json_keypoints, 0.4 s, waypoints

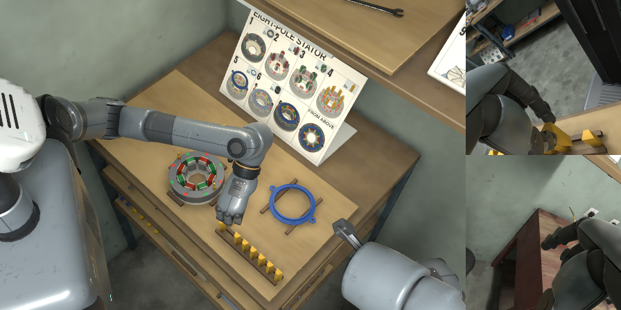R 555 -244 494, 0 0 -100, 100 0 0, 71, tips 17 -13 122, 29 105 124, 6 44 75, -13 40 67. L 403 152 130, 0 -1 -100, 67 74 0, 0, tips 16 -35 123, 24 -57 125, 6 -44 69, -13 -40 61. Base. Camera 241 -393 1200, 17 55 -82, 95 -31 -1
{"right": {"points": [554.8, -244.0, 614.4, 509.2, -243.9, 494.4, 600.1, -243.8, 494.3], "thumb": [16.8, -13.0, 121.8], "index": [29.0, 104.9, 123.5], "middle": [5.6, 44.1, 75.4], "ring": [-13.0, 39.8, 67.3]}, "left": {"points": [403.1, 152.7, 249.9, 410.2, 159.3, 129.9, 396.7, 144.5, 129.9], "thumb": [15.6, -34.6, 122.9], "index": [24.3, -56.6, 125.0], "middle": [5.6, -43.6, 69.1], "ring": [-13.2, -40.3, 60.8]}, "base": [0.0, 0.0, 0.000]}

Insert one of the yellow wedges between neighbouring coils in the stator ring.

{"right": {"points": [554.9, -243.3, 614.3, 509.3, -243.3, 494.4, 600.3, -243.3, 494.3], "thumb": [16.8, -12.7, 121.9], "index": [29.1, 104.9, 123.5], "middle": [5.6, 44.1, 75.3], "ring": [-13.1, 39.7, 67.6]}, "left": {"points": [410.0, 248.9, 270.6, 418.4, 252.2, 150.5, 400.1, 244.1, 150.7], "thumb": [19.3, -46.4, 119.0], "index": [23.3, -44.5, 119.8], "middle": [5.6, -43.6, 65.7], "ring": [-13.2, -41.3, 57.3]}}
